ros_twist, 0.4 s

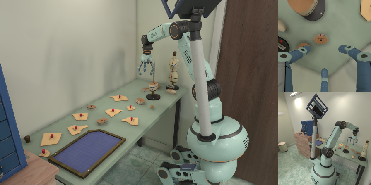R 501 -198 155, 8 -2 -100, 98 17 7, 77, tips 0 -46 146, 41 23 146, -41 23 146. Base. Camera -318 1100 631, 52 -76 -39, -83 -56 0

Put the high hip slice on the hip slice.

twist: {linear: {x: 0.016, y: 0.012, z: -0.167}, angular: {x: -0.01, y: 0.22, z: -1.07}}
gripper: {position: 0.077}
thumb: {thumb_x: 0.000, thumb_y: 0.000, thumb_z: 0.000}
index: {index_x: 0.000, index_y: 0.000, index_z: 0.000}
middle: {middle_x: 0.000, middle_y: 0.000, middle_z: 0.000}
cmd_vel: {linear: {x: 0.000, y: 0.000}, angular: {z: 0.000}}
